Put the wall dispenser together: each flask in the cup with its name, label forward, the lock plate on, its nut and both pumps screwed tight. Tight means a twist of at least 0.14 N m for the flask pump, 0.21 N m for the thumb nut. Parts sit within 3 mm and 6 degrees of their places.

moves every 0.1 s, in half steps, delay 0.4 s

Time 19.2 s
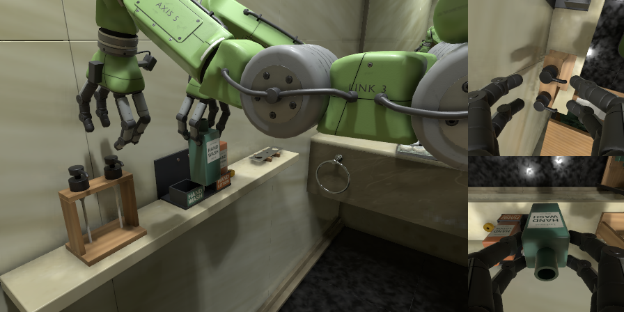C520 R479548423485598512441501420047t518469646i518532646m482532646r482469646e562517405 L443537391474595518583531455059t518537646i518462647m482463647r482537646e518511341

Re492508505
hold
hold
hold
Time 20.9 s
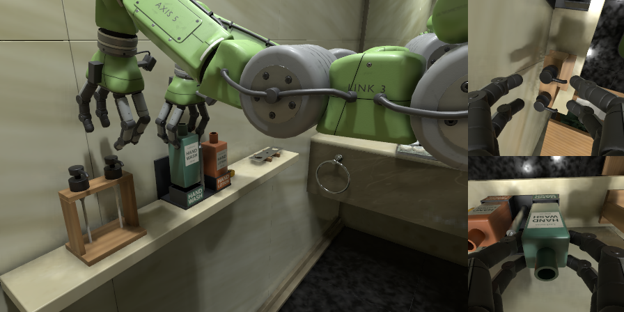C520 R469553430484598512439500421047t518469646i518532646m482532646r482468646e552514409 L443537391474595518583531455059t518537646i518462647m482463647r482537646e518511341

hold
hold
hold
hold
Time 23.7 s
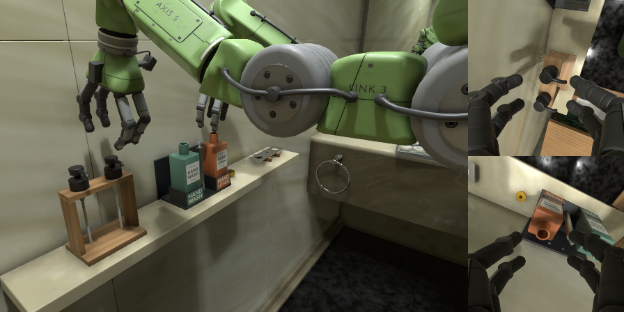C520 R488545452482597515483512402058t518463646i518537647m482537647r482463646e562519416 L443537391474595518583531455059t518537646i518462647m482463647r482537646e518511341

R588528596519438486500
R584546591518442488500e521520516 Le495510504
R575560582517446489500
R563566568515456491500
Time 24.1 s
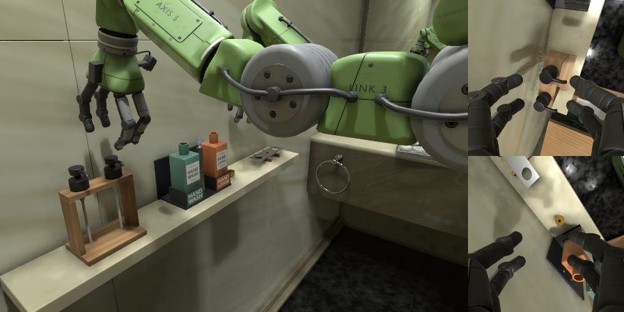C520 R506546473481596520531525408058t518463646i518537647m482537647r482463646e572525422 L443537391474595518583531455059t518537646i518462647m482463647r482537646e518511341

R552558553513466492500
R535542537509478494500
R522528524507488497500
R512514510503494499500
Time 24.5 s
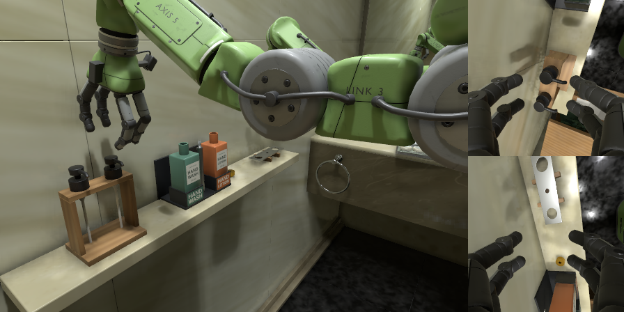C520 R522557491480595522566530431058t518463646i518537647m482537647r482463646e581531427 L444537391474595518583531455059t518537646i518462647m482463647r482537646e517512341

hold
hold
hold
hold
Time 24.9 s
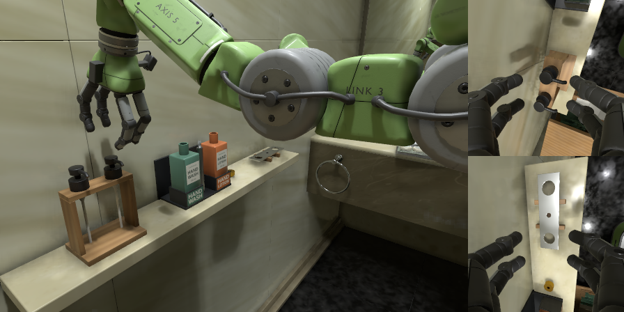C520 R529565499480595525576531443058t518463646i518537647m482537647r482463646e585536428 L444537391474595518583531455059t518537646i518462647m482463647r482537646e517512341

hold
R499498497
hold
R499498497
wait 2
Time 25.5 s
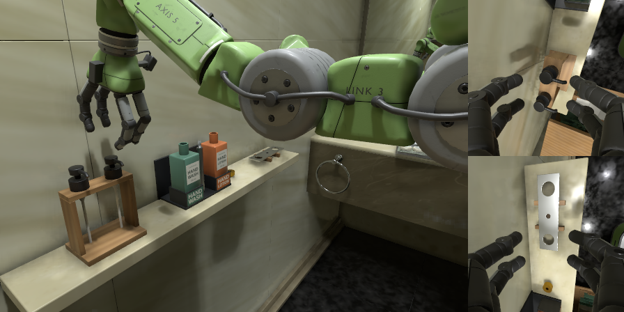C520 R529565499480595524577531443058t518463646i518537647m482537647r482463646e586537428 L443537391474595518583531455059t518537646i518462647m482463647r482537646e517512341

hold
R498512503497500498500t500496500i500505500m500505500r500496500
R493530507491500492500
R489556514480500482500i500504500m500504500r500496500
R484574518472500477500
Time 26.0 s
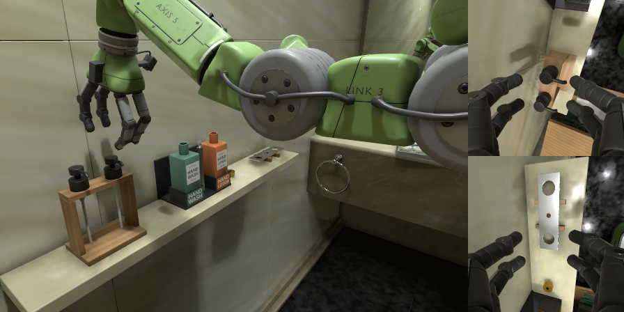C520 R529565499480595524577531443058t518463646i518537647m482537647r482463646e586537428 L443537391474595518583531455059t518537646i518462647m482463647r482537646e517512341

R485580516470500476500
R491576511474500481500
R498558503486500489500
R503536499
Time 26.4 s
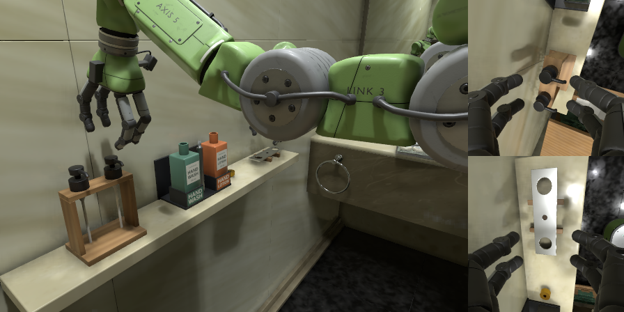C520 R527576501491599512579514440066t518459646i518541647m482541647r482459646e580532435 L444537391474595518583531455059t518537646i518462647m482463647r482537646e517512341

R503516495
hold
hold
hold
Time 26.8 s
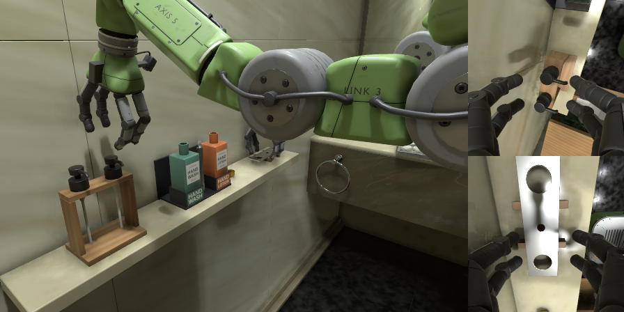C520 R525588503501600499580499440066t518459646i518541647m482541647r482459646e574528442 L443537391474595518583531455059t518537646i518462647m482463647r482537646e517512341

hold
hold
R501498498t500505500i500495500m500495500r500505500
hold
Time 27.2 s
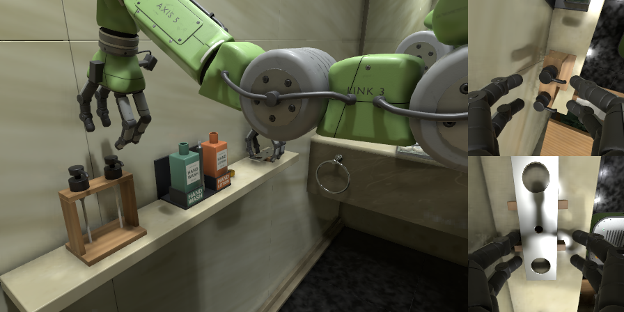C520 R526590502500600500580500440066t518459646i518541647m482541647r482459646e574528442 L444537391474595518583531455059t518537646i518462647m482463647r482537646e517512341

Rt500505500i500495500m500495500r500505500
Rt500501500i500499500m500499500r500501500
Rt500508499i500489498m500489498r500511498
Rt500517497i500476495m500476495r500524495
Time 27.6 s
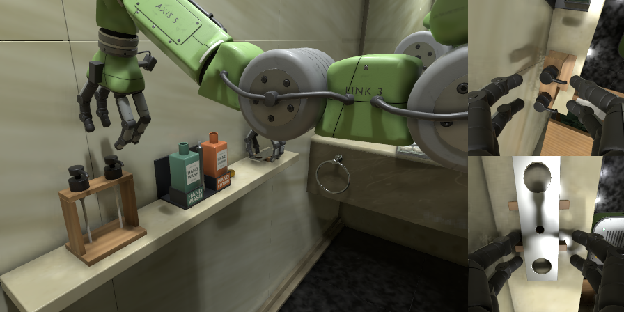C520 R525590502500600500580500440062t518461646i518540647m482539647r482461646e574528442 L443537391474595518583531455059t518537646i518462647m482463647r482537646e517512341

Rt500522494i500469491m500469491r500531491
Rt500512497i500484496m500482495r500517496
Rt500506498i500493498m500490498r500509498
Rt500502500i500498500m500495500r500504500
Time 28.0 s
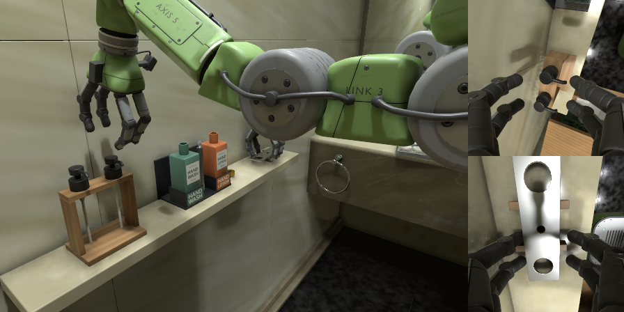C520 R525590502500600500580500440049t518467646i518532646m482532646r482468646e574528442 L443537391474595518583531455059t518537646i518462647m482463647r482537646e517512341

Rm500496500
Rt500508498i500490498m500488497r500512497
Rt500510497i500487496m500485495r500515496
hold
R501496498i500488497m500486496
Rt500509498
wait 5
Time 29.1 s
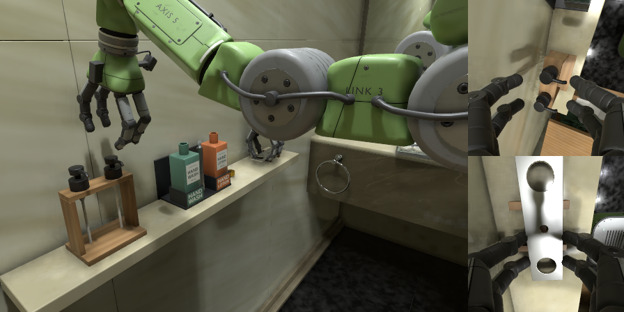C520 R525590502500600500580500440041t518470646i518527645m482528645r482471645e574528442 L443537391474595518583531455059t518537646i518462647m482463647r482537646e517512341

hold
R502478497
R503456495
R504426483
R505408463
R509410424
R510428389
R500448369498502499500
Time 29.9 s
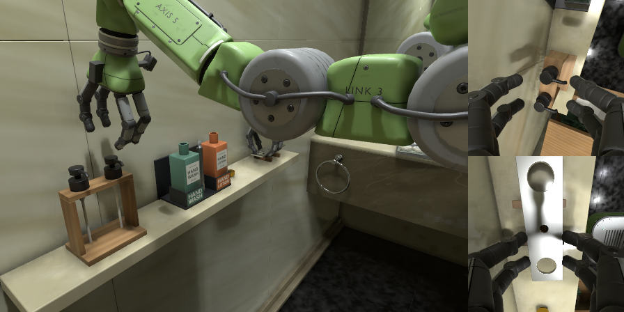C520 R526584502500600500580500439041t518470646i518527645m482528645r482471645e574528442 L443537391474595518583531455059t518537646i518462647m482463647r482537646e517512341

R481458364
R459464366
R440464373497502498500
R426464378
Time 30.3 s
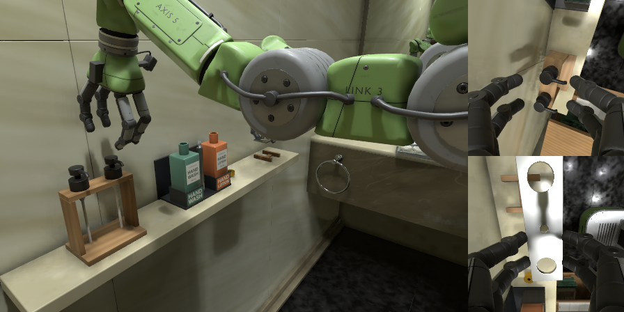C520 R527568485499600501580501439041t518470646i518527645m482528645r482471645e578527433 L444537391474595518583531455059t518537646i518462647m482463647r482537646e517512341

R420462384498502499500
R413460388
R405460397498502499500
R393462416
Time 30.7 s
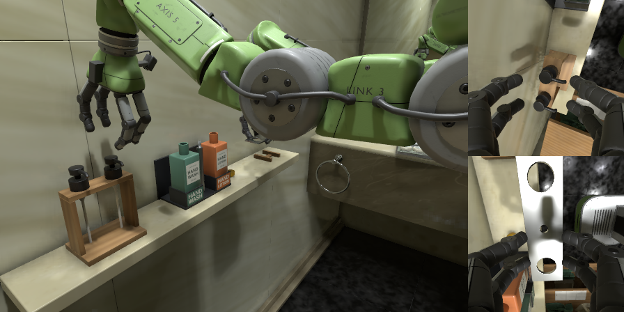C520 R518560459500600501579501438041t518470646i518527645m482528645r482471645e579524419 L444537391474595518583531455059t518537646i518462647m482463647r482537646e517512342

R383468441499502502500
R384478477
R399492506
R433506516
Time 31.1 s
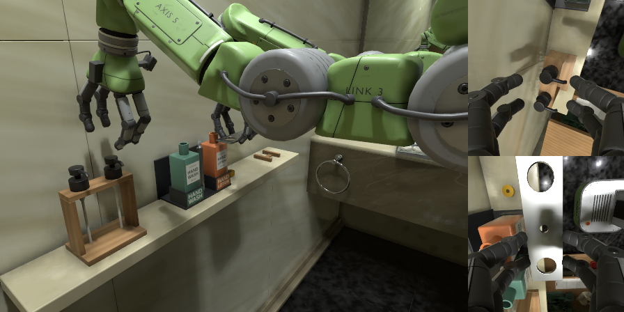C520 R499553437501600500578499437041t518470646i518527645m482528645r482471645e570515413 L443537391474595518583531455059t518537646i518462647m482463647r482537646e517512342

R465516513
R490512505
hold
R504498501
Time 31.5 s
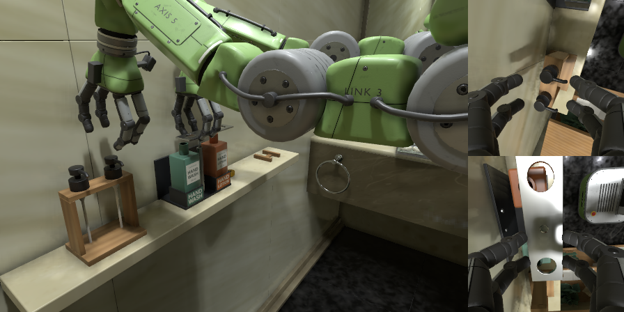C520 R476550433502600500577499437041t518470646i518527645m482528645r482471645e550506414 L443537391474595518583531455059t518537646i518462647m482463647r482537646e517512341

hold
R502500501
R502502501501500498500
R504506501502498497500
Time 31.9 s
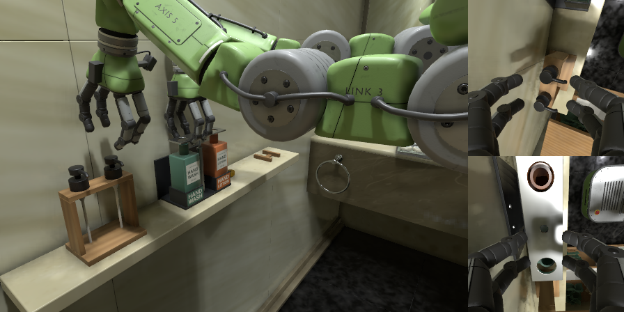C520 R473552434500600500577500437041t518470646i518527645m482528645r482471645e546506415 L444537391474595518583531455059t518537646i518462647m482463647r482537646e517512341

R506508499502498497500
R504508498
R503508499
R504508501
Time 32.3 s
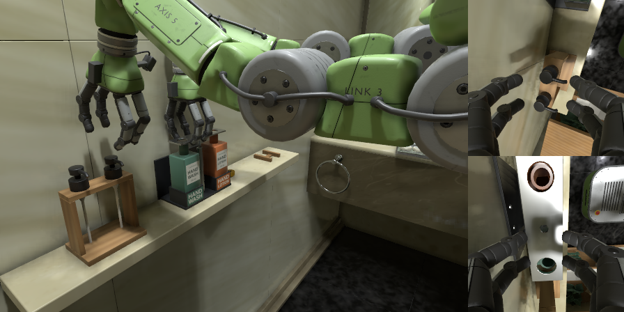C520 R473553435501600500577499437041t518470646i518527645m482528645r482471645e546506415 L443537391474595518584531455059t518537646i518462647m482463647r482537646e517512341

R504508501
R503510499
R503510499
R503508499
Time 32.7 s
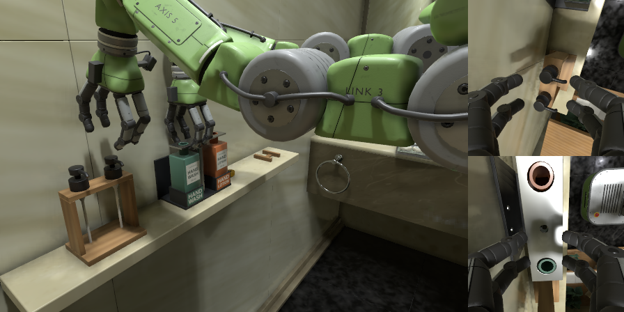C520 R473555434502600501578499437041t518470646i518527645m482528645r482471645e545506415 L443537391474595518583531455059t518537646i518462647m482463647r482537646e517512341

R504508501
R503508499
R504506501498500499500
hold
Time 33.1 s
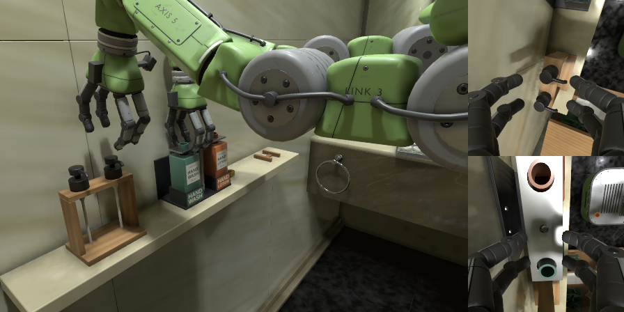C520 R473558434502600501578499437041t518470646i518527645m482528645r482471645e546508415 L443537391474595518583531455059t518537646i518462647m482463647r482537646e517512341

R503496499502500501500
hold
hold
R503498499
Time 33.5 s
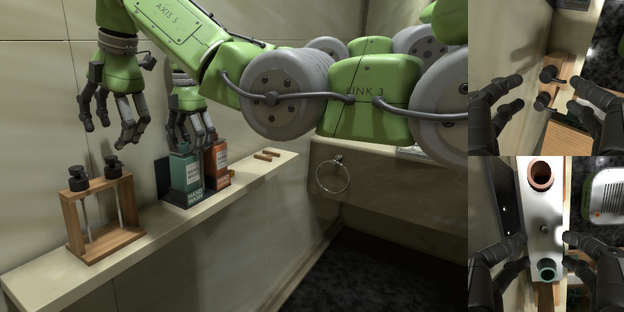C520 R473559435502600500578498437041t518470646i518527645m482528645r482471645e546508415 L444537391474595518583531455059t518537646i518462647m482463647r482537646e517512341

hold
Rt500505499i500492498m500492498r500509498
Rt500501500i500499500m500499500r500502500
Rt500499500i500501500m500501500r500499500
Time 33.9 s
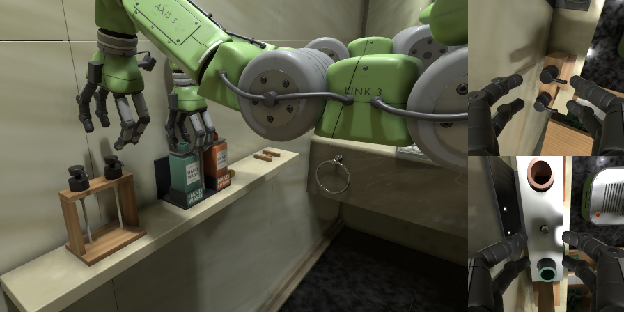C520 R473559435502600501578499437041t518470646i518527645m482528645r482471645e546509415 L443537391474595518583531455059t518537646i518462647m482463647r482537646e517512341

Rt500498500i500501500m500501500r500498500
Rt500498500i500502500m500501500r500498500
Rt500498500m500502500r500497500
R504492501i500504500m500503500r500497500
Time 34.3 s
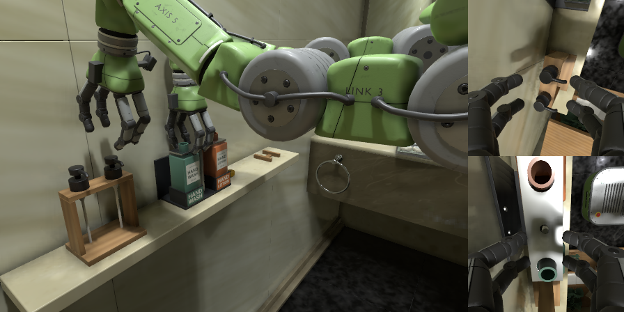C520 R473559435502600501578499437043t518469646i518529646m482529645r482471646e546509415 L443537391474595518583531455059t518537646i518462647m482463647r482537646e517512341

R504476501t500498501i500504501m500503501r500497501
R512454500501500503500i500504501m500503501
R529430502503500507500r500498501
R558426509506500509500
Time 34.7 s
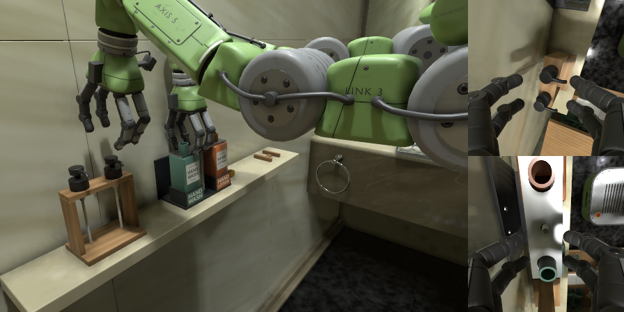C520 R473559434502600501578499437047t518467646i518530646m482531645r482468646e546509415 L443537391474595518583531455059t518537646i518462647m482463647r482537646e517512341

R594444528508498513500
R614474552509498515500
R609502583510498518500e603540510 Le496502502
R582534598510500518500
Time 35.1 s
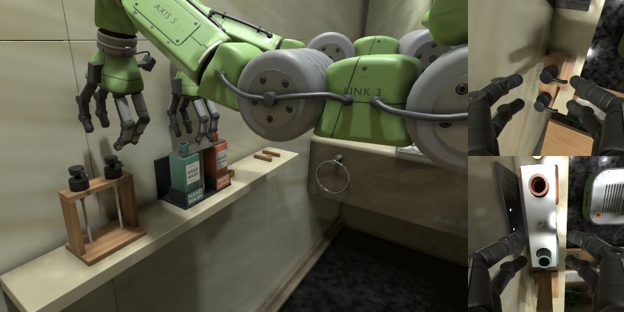C520 R476549435499600503578503437053t518466647i518534647m482534646r482465647e548506414 L443537391474595518584531455059t518537646i518462647m482463647r482537646e517512341

R550572595511500517500
R524600580510498514500
R507602562508498513500
R502584544508500510500
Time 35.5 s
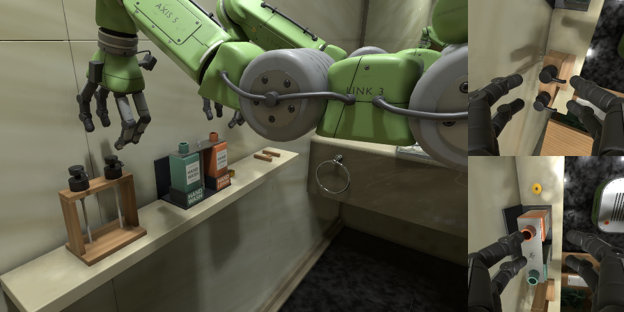C520 R498546450484598510577519439053t518466647i518534647m482534646r482465647e572516415 L444537391474595518583531455059t518537646i518462647m482463647r482537646e517512342

R503560528506500509500
R502536516
R503516507
hold
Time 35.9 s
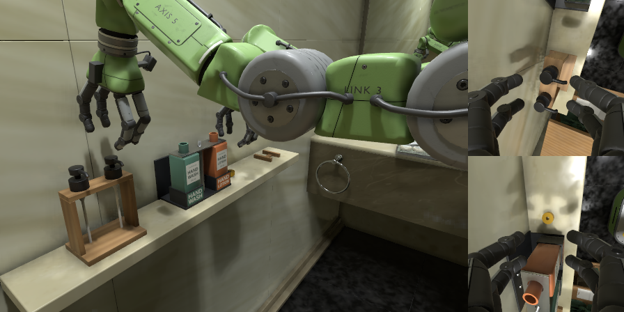C520 R500565464476596515576529441053t518466647i518534647m482534646r482465647e579529417 L443537391474595518584531455059t518537646i518462647m482463647r482537646e517512342

hold
hold
R494510501498500496500t500505500i500495500m500496501r500505500
R490524505493500488500t500510500i500490500m500490501r500510500
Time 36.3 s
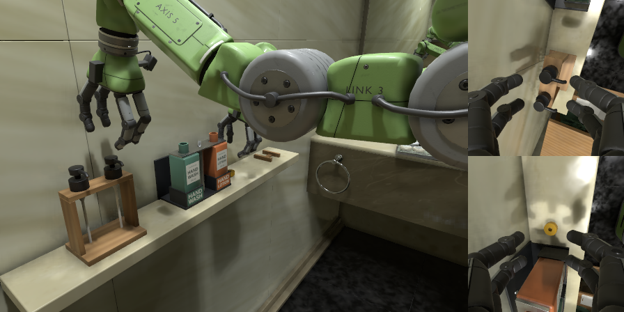C520 R501570467473595516575531442053t518466647i518534647m482534646r482465647e580531417 L444537391474595518583531455059t518537646i518462647m482463647r482537646e517512341

R482544510486500477500t500512500i500488500m500488500r500512500
R478560512482500469500t500512500i500488500m500487500r500512500
R483566508484502470500t500503499i500496499m500495499r500504499
R491564503488502478500t500508498i500489497m500489497r500511497
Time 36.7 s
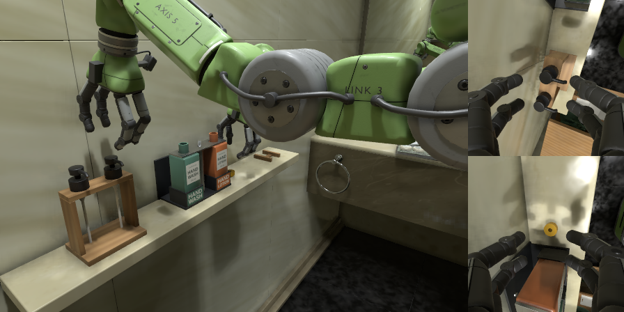C520 R500572467475596515576529441048t518468647i518532647m482533647r482467647e579531417 L443537391474595518583531455059t518537646i518462647m482463647r482537646e517512342

R498550499493500488500t500502500i500497500m500498500r500504500
R503532499t500506499i500493499m500493499r500507499
R506514499t500499501i500502502m500502502r500498502
Rm500502501r500498501
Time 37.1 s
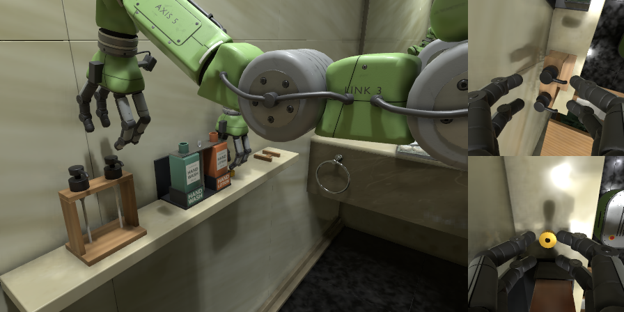C520 R496586469497600503579504438024t518480646i518520646m482519646r482480646e564524426 L443537391474595518583531455059t518537646i518462647m482463647r482537646e517512342

Rm500503501
Ri500501500r500499500
hold
R501498498
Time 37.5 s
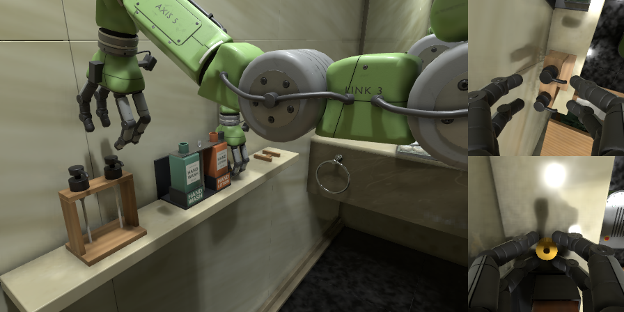C520 R496591469499600502579502439017t518484646i518516646m482516646r482483646e563524427 L444537391474595518583531455059t518537646i518462647m482463647r482537646e517512341

Rt500505500i500495500m500495500r500505500
hold
Rt500505500i500495500m500494500r500505500
Rt500505500i500495500m500494500r500505500
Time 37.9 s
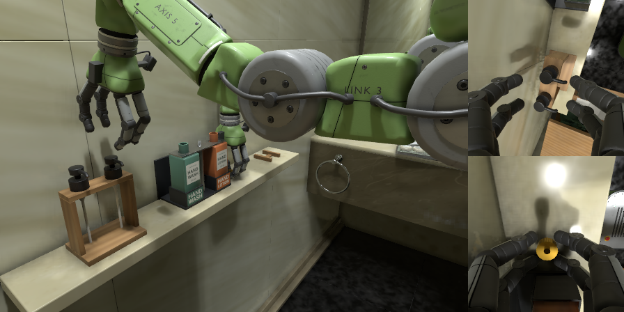C520 R496591469498600502579502439020t518482647i518518647m482518647r482482647e563524427 L443537391474595518583531455059t518537646i518462647m482463647r482537646e517512342

Rt500505500i500495500m500494500r500505500
Rt500505500i500494500m500494500r500505500
Rt500505500i500494500m500494500r500505500
Rt500505500i500494500r500505500
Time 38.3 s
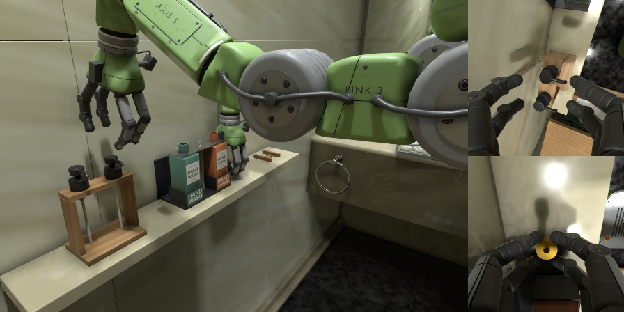C520 R496591469498600502579503439010t518488647i518513647m482513647r482487647e563524427 L443537391474595518583531455059t518537646i518462647m482463647r482537646e517512341

R503488499t500505498i500492497m500492497r500507497
R503470499500498500500t500514493i500479489m500479489r500520490
R510444492500492500500t500521488i500471482m500470482r500529483
R526420479500486500500t500522487i500470480m500469479r500530480
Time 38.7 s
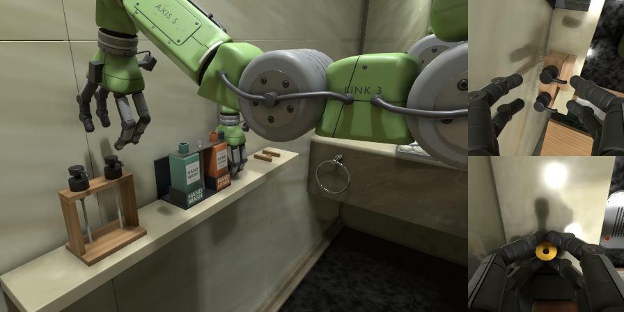C520 R496591469498600502579503439000t519493647i518508647m482507647r482492647e563524427 L443537391474595518583531455059t518537646i518462647m482463647r482537646e517512342

R553420456500478500500t499520488m500471481r500529481
R585442429498470499500
R585456405499466497500
R553448389498462496500
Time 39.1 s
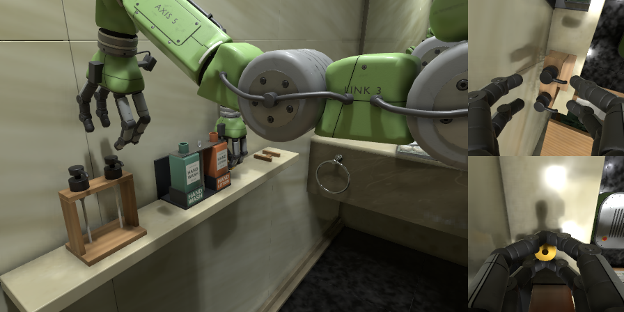C520 R497583468498600502581503442000t520497645i518503645m482502645r482496645e564523426 L443537391474595518583531455059t518537646i518462647m482463647r482537646e517512341

R500430390498460496500
R452418405498460496500
R412420433498460496500
R388428467498462496500
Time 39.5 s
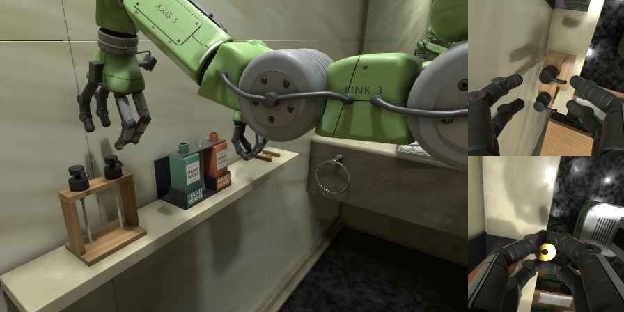C520 R512571453497600503591504460000t520497645i518503645m482502646r482496645e578526416 L444537391474595518583531455059t518537646i518462647m482463647r482537646e517512341

R381444499499466497500
R392464520498472499500
R416486526499480502500
R448504521501488503500
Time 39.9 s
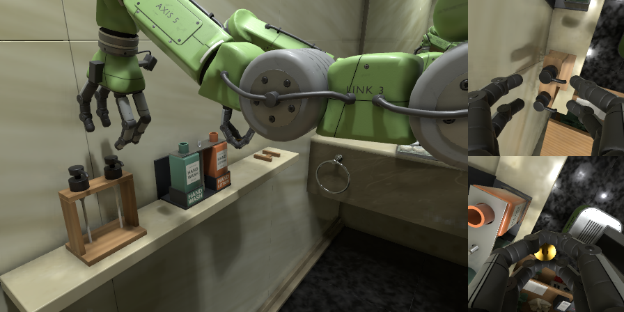C520 R500555436499600501599501487000t520497645i518503645m482502646r482496645e573517411 L443537391474595518583531455059t518537646i518462647m482463647r482537646e517512342

R476512511
hold
R502502501t498518490i500474484m500474483r500526484
R503500499499500502500t498517490i500475485m500475484r500525485
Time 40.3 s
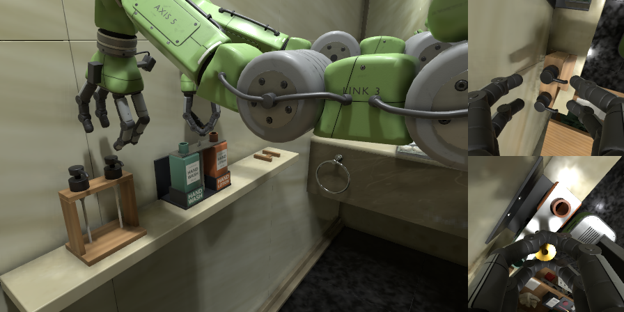C520 R479550439501600500600499505000t520497645i518503645m482502646r482496645e552506416 L443537391474595518583531455059t518537646i518462647m482463647r482537646e517512342

hold
hold
R504500501t499515492i500478487m500479487r500522488
R506504499t499514493i500479488m500479488r500521489
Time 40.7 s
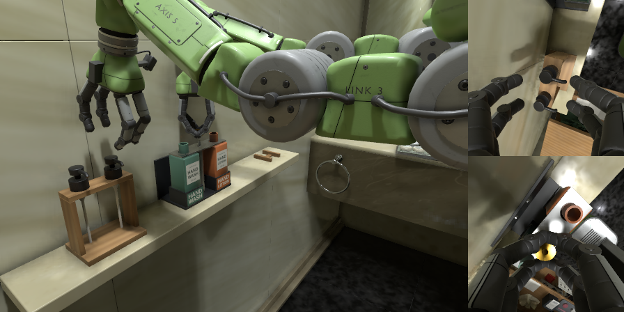C520 R477551440500600501600500506000t520497646i518503646m482502646r482496645e549506417 L443537391474595518583531455059t518537646i518462647m482463647r482537646e517512341

R506508499
R506510499m500480488
R504508501t498512494i500482490m500483490r500518490
R502508501t498511494i500483491m500484491r500517491
